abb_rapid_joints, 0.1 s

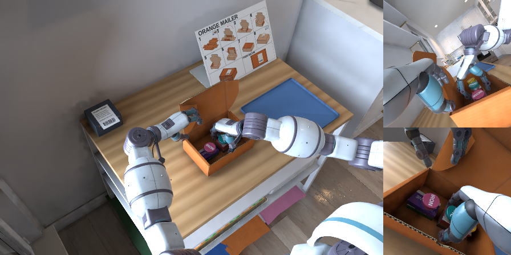R joints 43 23 -44 107 8 -83 48, 671 -36 823, 1 1 -100, 100 -1 1, 69, tips 21 14 153, 29 104 155, 6 103 154. L joints 55 30 -34 75 116 -68 -79, 744 76 935, 5 -64 -77, -5 77 -64, 56, tips 21 -20 153, 30 -96 154, 6 -97 155. Torso joints 519. Base. Camera 102 578 1996, 48 -38 -79, -61 -80 1
T_ROB_R: MoveAbsJ [43.3,22.5,-44.2,106.6,7.8,-82.8,47.8], vmax, fine, tool0;
T_ROB_R: g_MoveTo 69.1;
T_ROB_R: Set_thumb [21.2,14.0,152.9];
T_ROB_R: Set_index [29.4,103.7,154.9];
T_ROB_R: Set_middle [6.3,103.3,154.2];
T_ROB_L: MoveAbsJ [55.5,30.3,-34.5,74.9,115.9,-68.0,-78.6], vmax, fine, tool0;
T_ROB_L: g_MoveTo 56.2;
T_ROB_L: Set_thumb [21.0,-19.8,153.4];
T_ROB_L: Set_index [29.6,-96.0,154.1];
T_ROB_L: Set_middle [5.5,-96.8,154.6];
Set_torso [518.5];
Set_base [0.0,0.0,0.0];

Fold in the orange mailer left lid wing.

T_ROB_R: MoveAbsJ [43.1,22.4,-44.5,105.7,7.8,-82.3,47.7], vmax, fine, tool0;
T_ROB_R: g_MoveTo 73.1;
T_ROB_R: Set_thumb [21.3,11.3,153.1];
T_ROB_R: Set_index [30.0,104.0,154.7];
T_ROB_R: Set_middle [6.2,105.0,154.7];
T_ROB_L: MoveAbsJ [55.2,30.7,-34.3,75.4,115.9,-67.9,-78.4], vmax, fine, tool0;
T_ROB_L: g_MoveTo 56.9;
T_ROB_L: Set_thumb [21.2,-20.6,153.7];
T_ROB_L: Set_index [30.4,-96.1,154.4];
T_ROB_L: Set_middle [4.8,-98.0,155.3];
Set_torso [517.6];
Set_base [0.1,0.0,0.0];
